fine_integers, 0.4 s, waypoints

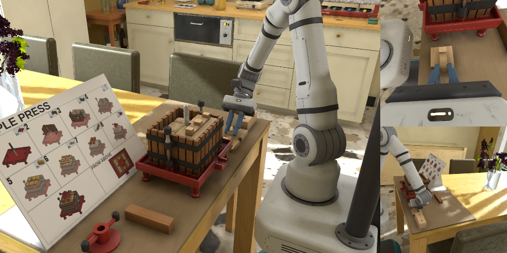R 351 -98 48, 0 70 -72, 100 0 0, 20. Camera -9 914 625, 40 -79 -46, -89 -46 0
35101,-9844,4798,-17729,-17669,-7151,1968

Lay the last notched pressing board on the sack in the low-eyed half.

35954,-8762,19233,-17735,-17669,-7155,866
